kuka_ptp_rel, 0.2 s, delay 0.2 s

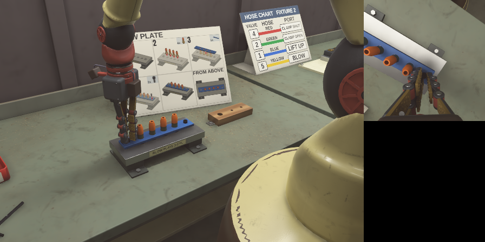R joints 12 21 38 89 0 31 155, 576 -111 948, 1 0 -100, -23 97 0, 10. Torso joints 338. Base. Camera 34 384 1392, 51 -71 -49, -81 -58 0

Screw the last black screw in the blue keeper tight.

GRIP(25.0)
